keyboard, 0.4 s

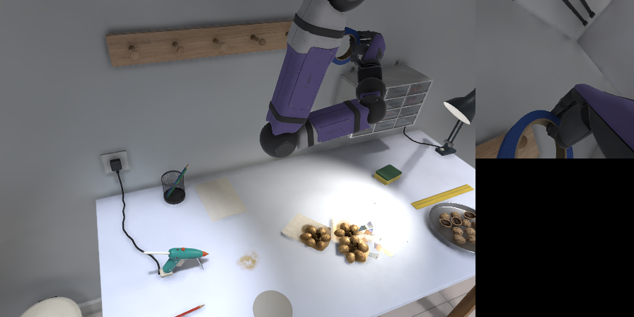R 384 337 1042, -36 4 93, 75 -58 31, 10, tips 13 36 121, 19 61 122, 3 62 123, -12 57 120, -28 59 108. Base. Camera 904, 2 63 78, 100 -4 0

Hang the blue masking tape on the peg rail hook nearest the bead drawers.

> a4 r10 w9 i1 j1 x10
